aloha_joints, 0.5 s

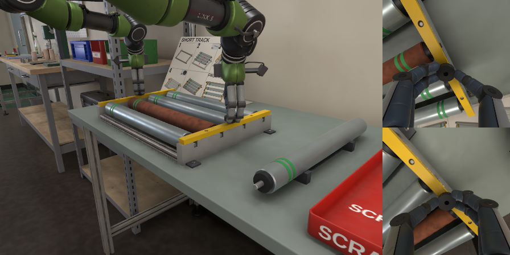R joints -5 6 76 34 -59 118, 528 -129 902, -1 -2 -100, -58 -82 2, 23, tips 0 -21 143, 12 17 145, -12 21 146. L joints 9 7 75 -34 -58 -118, 529 340 901, -1 -2 -100, 53 85 -2, 24, tips 0 22 144, 12 -19 145, -12 -19 145. Torso joints 842. Base. Camera 16 -572 1111, 61 72 -34, 76 -65 -3
[0.151, 0.116, 1.307, -0.592, -1.018, -2.064, 0.19, 0.000, 0.022, 0.144, 0.012, -0.019, 0.145, -0.012, -0.019, 0.145, -0.091, 0.097, 1.330, 0.590, -1.026, 2.067, 0.18, 0.000, -0.021, 0.143, 0.012, 0.017, 0.145, -0.012, 0.021, 0.146, 0.842, 0.000, 0.000, 0.000]

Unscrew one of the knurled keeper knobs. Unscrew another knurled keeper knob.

[0.141, 0.400, 0.911, -0.538, -1.760, -0.880, 0.07, 0.000, -0.008, 0.129, 0.012, 0.004, 0.135, -0.012, 0.004, 0.135, -0.084, 0.368, 0.958, 0.535, -1.771, 0.889, 0.06, 0.000, 0.006, 0.131, 0.012, -0.003, 0.137, -0.012, -0.003, 0.137, 0.842, 0.000, 0.000, 0.000]
